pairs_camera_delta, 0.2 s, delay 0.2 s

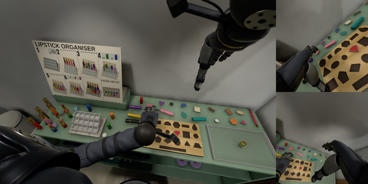R 173 -56 349, 0 66 75, 41 -68 60, 96, tips 15 -12 123, 21 106 124, 4 106 125, -13 107 122, -28 104 102. L 71 170 635, 3 57 82, -26 80 -54, 96, tips 15 35 107, 20 -128 109, 4 -127 109, -13 -129 106, -30 -123 85. Base. Camera 641, 0 -66 -75

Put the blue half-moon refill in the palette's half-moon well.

R: position x=+0 y=+0 z=+0 | L: position x=+0 y=+0 z=+0 grip=-25 thumb thumb_x=+0 thumb_y=-23 thumb_z=+15 index index_x=-5 index_y=+23 index_z=+14 middle middle_x=+2 middle_y=+83 middle_z=-32 ring ring_x=+2 ring_y=+89 ring_z=-36 little little_x=+9 little_y=+84 little_z=-24 | base forward=+0 left=+0 turn_left=+0.0
